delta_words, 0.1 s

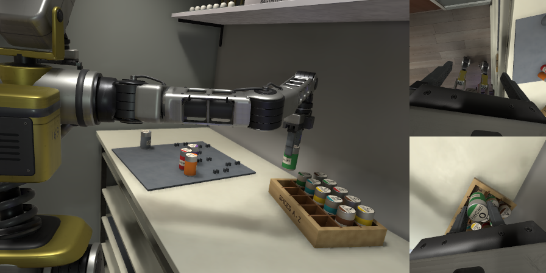R 299 280 927, -1 100 0, 58 0 81, 42. L -458 173 1034, 0 100 0, 99 0 14, 110. Base. Camera 444, 3 27 96, 100 -10 0

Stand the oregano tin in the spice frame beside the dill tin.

R right 6 near 3 ccw 1 close 6 L right 0 B500500500
